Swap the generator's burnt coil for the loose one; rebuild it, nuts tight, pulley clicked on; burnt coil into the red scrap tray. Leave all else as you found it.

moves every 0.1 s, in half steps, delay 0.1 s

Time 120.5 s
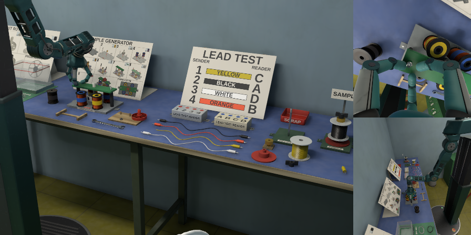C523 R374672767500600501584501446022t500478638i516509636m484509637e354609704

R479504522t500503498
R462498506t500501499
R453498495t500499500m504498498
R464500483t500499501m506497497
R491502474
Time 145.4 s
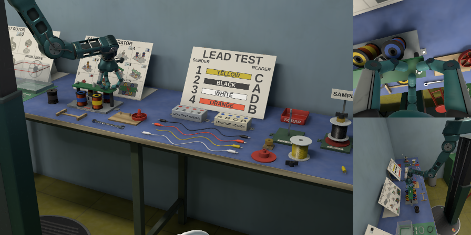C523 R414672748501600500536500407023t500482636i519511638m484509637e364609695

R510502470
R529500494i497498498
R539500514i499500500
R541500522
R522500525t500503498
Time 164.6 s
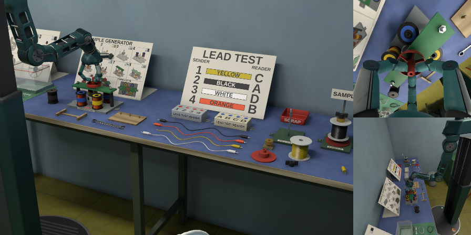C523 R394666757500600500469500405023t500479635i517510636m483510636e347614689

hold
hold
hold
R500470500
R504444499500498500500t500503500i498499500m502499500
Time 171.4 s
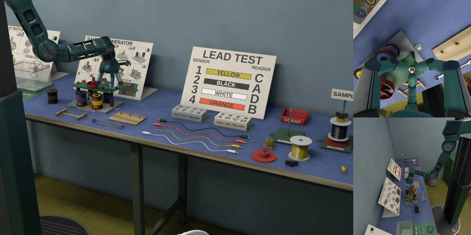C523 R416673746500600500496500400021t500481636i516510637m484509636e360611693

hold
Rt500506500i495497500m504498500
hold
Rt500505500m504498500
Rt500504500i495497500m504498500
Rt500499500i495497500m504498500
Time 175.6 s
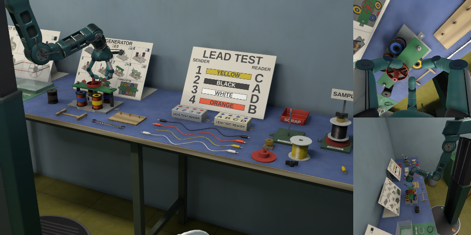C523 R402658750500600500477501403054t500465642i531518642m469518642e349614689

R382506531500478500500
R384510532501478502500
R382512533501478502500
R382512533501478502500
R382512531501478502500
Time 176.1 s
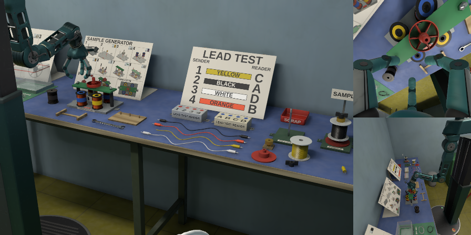C523 R372660758501600500497500400061t500461645i534519645m467519645e340615684

R382514533501476502500
R386524532501478502500
R396534529501478502500
R423546521501482502500
R454550513501486502500
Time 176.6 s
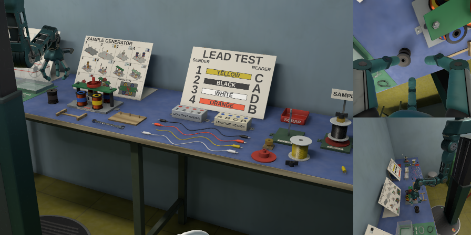C523 R343666766501600499517499401061t500461645i534519645m467519645e338615684

R479542506
R494526502
R500512500502500501500
R502504499
hold
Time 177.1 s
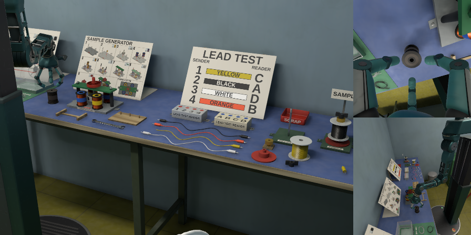C523 R339673767500600500521500402061t500461645i534519645m467519645e337615684

hold
hold
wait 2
R501506502
R501516504
R499532504
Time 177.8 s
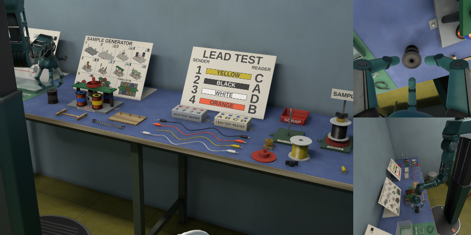C523 R339675768500600500521500402061t500461645i534519645m467519645e337615685

R501544502
R500546500
R500538500
R500522500
hold
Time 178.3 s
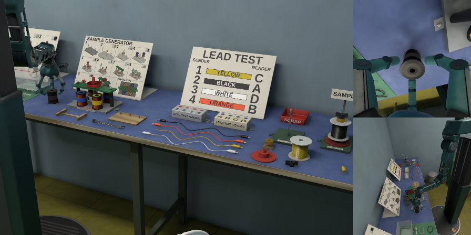C523 R339684768500600500521500402061t500461645i534519645m467519645e338615686

hold
Rt500502498i498499496m502499496
Rt500507492i493496491m507496491
Rt500512492i490494492m510494492
Ri490494496m510494496
Rt500504501i499499500m501499500
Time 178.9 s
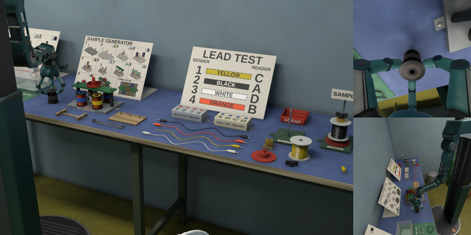C523 R339685768500600500521500402047t500469639i528516639m472516638e337615686

Rt500500504i494496497m506496497
Rt500505501i488493493m512493493
Rt500508498i486492492m514492492
Ri488493494m512493494
Rt500510492i489494494m511494494
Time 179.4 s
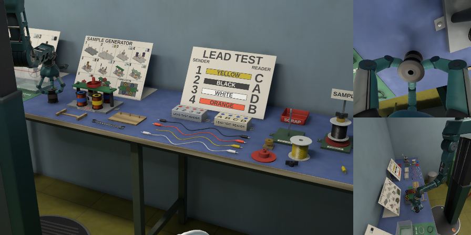C523 R339685768500600500521500402041t500469642i524514637m476514636e337615686

Rt500509490i490494495m509494495
hold
Rt500510492i489493494m511493494
Ri488493493m511493494
hold
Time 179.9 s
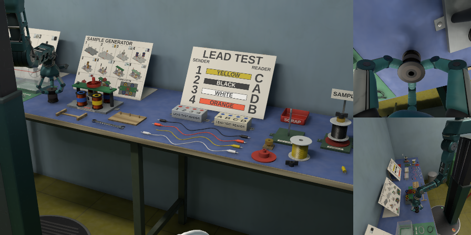C523 R339685768500600500521500402040t500470637i524514636m476514636e337615686

Rm511493494
R500496500
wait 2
R499498498
Ri489492494m511492494
R499484498i489492494m511492494
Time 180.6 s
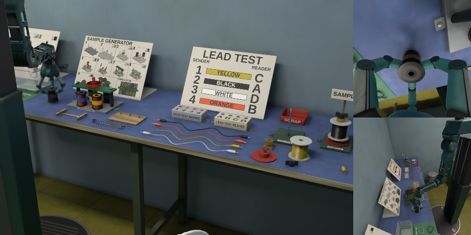C523 R339684768500600500521500402040t500470637i524514636m476514636e337615686

R500462500i489492494m511492494
R500440500i489492494m511492494
R500430500i489492494m511492494
R507424509i489492494m511492494
R515418523500504500500i489492494m511492494
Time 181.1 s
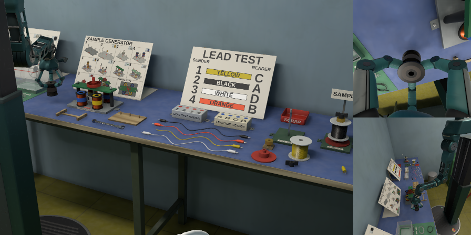C523 R339672768500600500521500402040t500470637i524514636m476514636e337615685

R524412543500508500500i489491494m511492494
R533414557498508501500i489491494m510492494
R542416567498508499500i490491494m510491494
R545418571499508498500i490491494m510491494
R545420571500508500500i490491494m510491494
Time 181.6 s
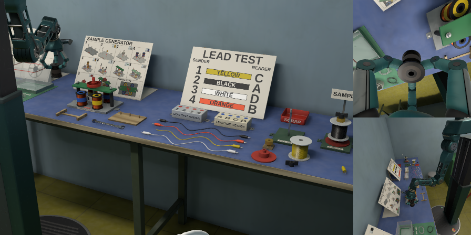C523 R347651781500600500515500401040t500470637i524514636m476514636e341612703

R539426566500508500500i490491494m510491494
R534436555500506500500i490491494m510491494
R526450542500504500500i490491494m510491494
R516466527i490491494m510491494
R508482512502502499500i490491494m510491494
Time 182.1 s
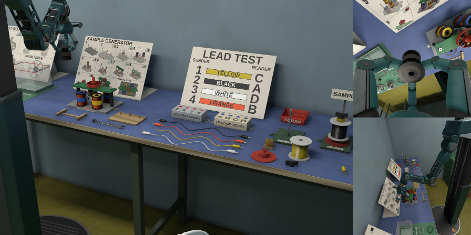C523 R356635795500600500510500400040t500470637i524514636m476514636e346604719

Ri490490494m510491494
Ri490490494m510491494
Ri490490494m510491494
Ri490490494m510491494
Ri490490494m510491494
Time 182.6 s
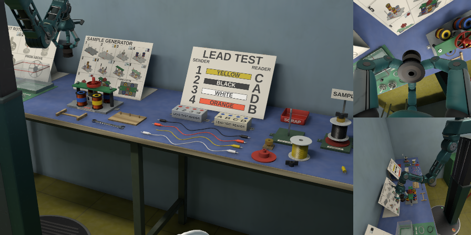C523 R357634796500600500509500400040t500470637i524514636m476514636e346604719

R500500500i490490494m510491494
Ri490490494m510491494
Ri490490494m510491494
R499498498i490490494m510491494
Rt500510494i490490494m509491494
Ri491490494m509490494
Ri491490494m509490494 B500500497
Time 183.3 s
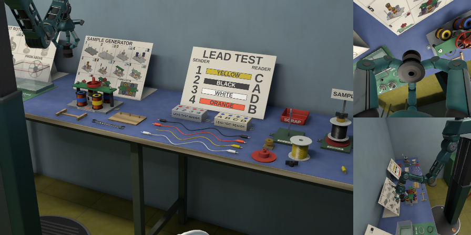C523 R357635796500600500509500400040t500470637i524514636m476514636e346604719

Ri491490494m509490494 B500500492
Ri491490494m509490494 B500500485
Ri491490494m509490494 B500500479
Ri491490494m509490494 B500500473
Ri491490494m509490494 B500500467
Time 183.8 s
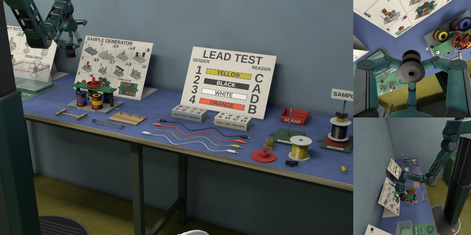C523 R363635794500600500504500400040t500470637i524514636m476514636e349604718

R502498499i491490494m509490494 B500500462
Ri491490494m509490494 B500500456
Ri491490494m509490494 B500500451
Ri491490494m509490494 B500500446
Ri491490494m509490494 B500500441
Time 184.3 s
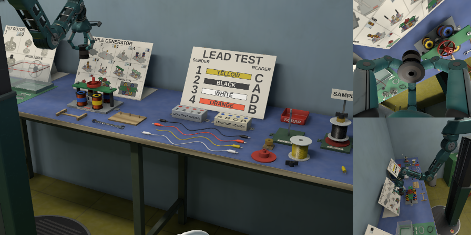C523 R383635788500600500489500401040t500470637i524514636m476514636e358604714

R502496499i491490494m509490494 B500500436
Ri491489494m509490494 B500500432
Ri491489494m509490494 B500500429
Ri491489494m509490494 B500500425
Rt500511493i491489494m508490494 B500500421
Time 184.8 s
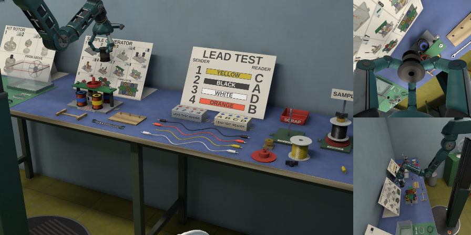C523 R412635772500600500466500406040t500470637i524514636m476514636e371604706

Ri491489494m508490494 B500500418
R500498497t500510494i492489494m508490494 B500500415
Ri492489494m508490494 B500500413
Ri492489494m508490494 B500500412
R498498499500502500500i492489494m508490494 B499500410
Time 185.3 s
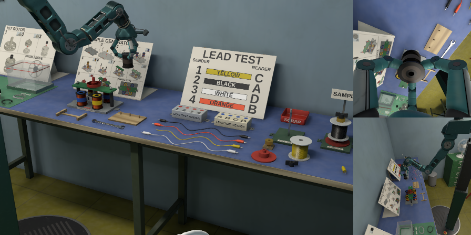C523 R442635742500600500440500420040t500470637i524514636m476514636e384604691

Ri492489494m508490494 B499500409
Ri492489494m508490494 B500500408
Ri492489494m508490494 B500500409
Ri492489494m508490494 B500500409
Ri492489494m508490495 B500500410
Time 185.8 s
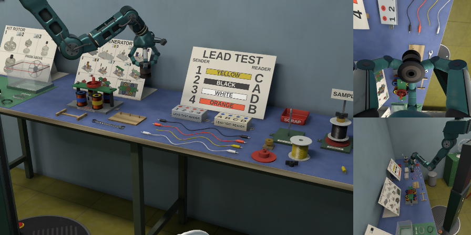C523 R463635702500600500417500444040t500470637i524514636m476514636e391604672

R500496500i492489494m508490495 B500500410
Ri492489494m508490495 B500500413
Ri492489494m508490494 B500500415
Ri492489494m508490494 B500500417
Ri492489494m508490494 B500500419
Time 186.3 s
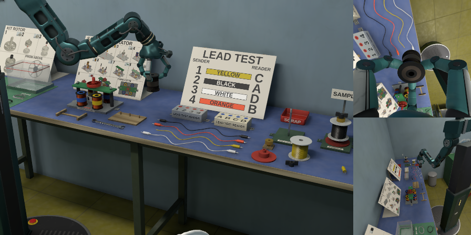C523 R470635659500600500404500472040t500470637i524514636m476514636e393604653

Ri492489494m508490494 B500500422
Ri492489494m507490495 B500500426
Ri492489494m507490495 B500500431
R499498502i492489494m507490495 B500500435
Ri492489495m507489495 B500500439
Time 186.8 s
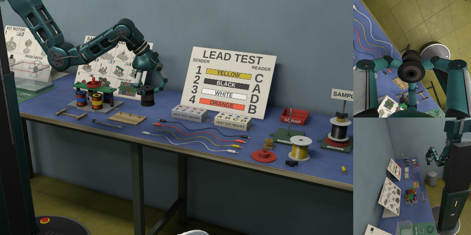C523 R465635622500600500400500499040t500470637i524514636m476514636e389604637

Ri492489495m507489495 B500500444
Ri492489494m507489495 B500500449
Ri492489494m507489495 B500500454
Ri492489494m507489495 B500500459
R499498503500498500500i492489494m507489495 B500500465
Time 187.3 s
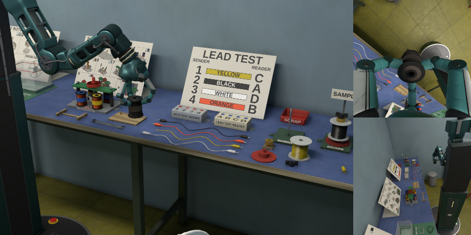C523 R456635597500600500402500518040t500470637i524514636m476514636e384604627

Ri492489494m507489495 B500500471
Ri492489494m507489495 B500500477
R501496502i492489494m507489495 B500500483
Ri492489494m507489495 B500500489
Ri492489494m507489495
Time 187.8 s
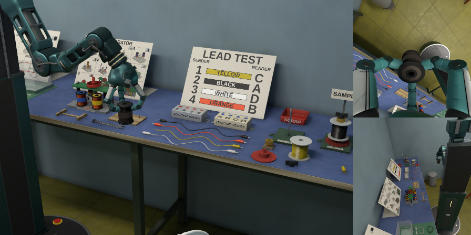C523 R450635587500600500403500525040t500470637i524514636m476514636e382604623

Ri492489494m507489495 B505500499
Ri492489494m507489495 B514500501
Ri492489494m507489495 B526500501
Ri492489494m507489495 B537500501
R508504494i492489494m507489495 B547500501
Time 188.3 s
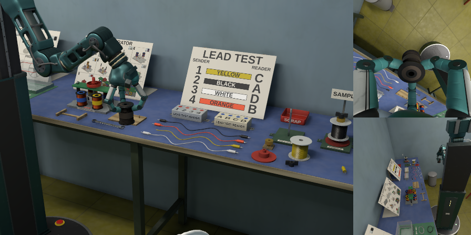C523 R454634583501600500403501526040t500470637i524514636m476514636e389604617

Ri492489494m507489495 B555500502
Ri492489494m507489495 B562500502
Ri492489494m507489495 B567500502
Ri492489494m507489495 B570500501
Ri492489494m507489495 B571500501
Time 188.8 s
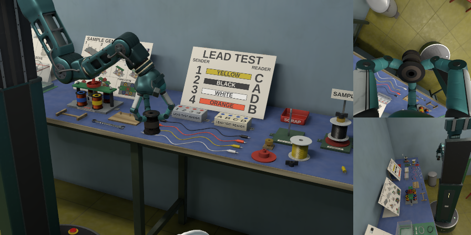C523 R479635563500600500403500525040t500470637i524514636m476514636e414604597

Ri492489494m507489495 B570500501
Ri492489494m507489495 B567500502
Ri492489494m507489495 B562500502
Ri492489494m507489495 B555500501
Ri492489494m507489495 B547500501
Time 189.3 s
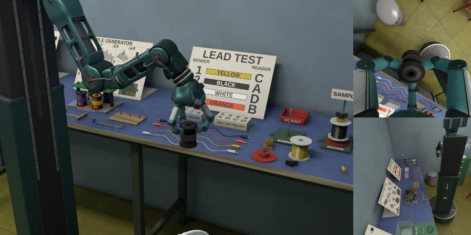C523 R507635541500600500403500525040t500470637i524514636m476514636e440604576

Ri492489494m507489495 B537500500
Ri492489494m507489495 B527500500
Ri492489494m507489495 B515500500
Ri492489494m507489495 B506500502
Ri492489494m507489495 B503500506
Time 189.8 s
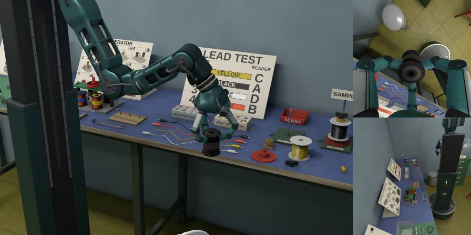C523 R518635532500600501403500525040t500470637i524514636m476514636e449604569

Ri492489494m507489495 B507500514
Ri492489494m507489495 B513500523
Ri492489494m507489495 B518500532
Ri492489494m507489495 B522501540
R504500500i492489494m507489495 B526501548
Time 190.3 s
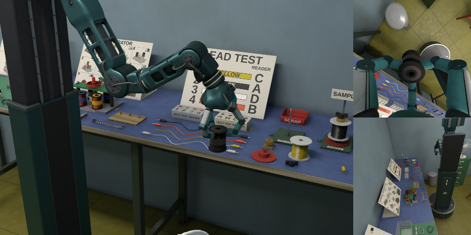C523 R527635538500600500402500518040t500470637i524514636m476514636e458604569

R500498504i492489494m507489494 B531501554
Ri492489494m507489494 B534502560
Ri492489494m507489495 B537502567
Ri492489494m507489495 B540503572
Ri492489494m507489495 B544503576
